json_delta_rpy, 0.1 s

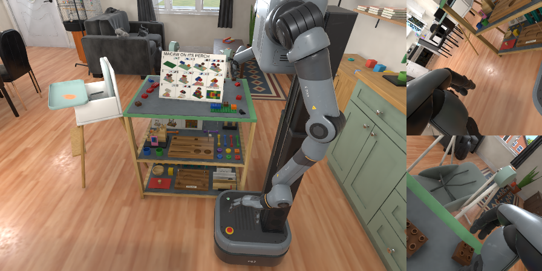R 126 -819 860, -1 0 -100, 15 -99 0, 59, tips 17 9 124, 27 84 125, 6 85 125, -13 40 67. L 112 261 615, 20 14 -97, -85 52 -9, 96, tips 17 13 122, 29 -106 123, 6 -107 125, -18 -107 121. Base. Camera 288 916 1520, 3 -81 -59, -100 -5 2

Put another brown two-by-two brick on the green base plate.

{"right": {"position": {"x": 0.4, "y": -1.5, "z": -5.4}, "grip": 0.53, "thumb": {"thumb_x": 0.0, "thumb_y": 1.3, "thumb_z": 0.0}, "index": {"index_x": 0.0, "index_y": -1.0, "index_z": 0.0}, "middle": {"middle_x": 0.0, "middle_y": -1.3, "middle_z": 0.0}}}
